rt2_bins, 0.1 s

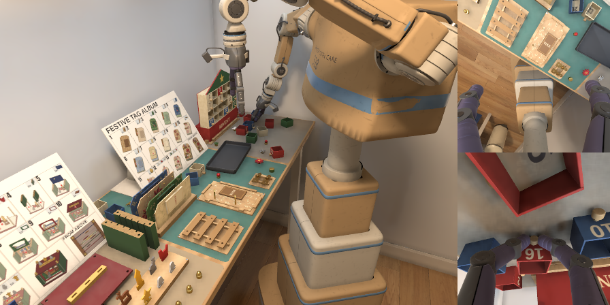R 154 -666 18, 34 -26 -90, 71 70 7, 8, tips 0 -12 146, 0 12 148. L 347 -10 380, 0 0 -100, 0 -100 0, 126, tips 0 75 146, 0 -74 147. Base. Camera 473 807 679, -10 -86 -49, -99 14 -5

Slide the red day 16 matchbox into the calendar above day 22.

0 128 128 128 128 128 128 255 128 131 127 128 124 126 128 128 128 128 128 128 0 128 128 128 128 128 128 128 128 128
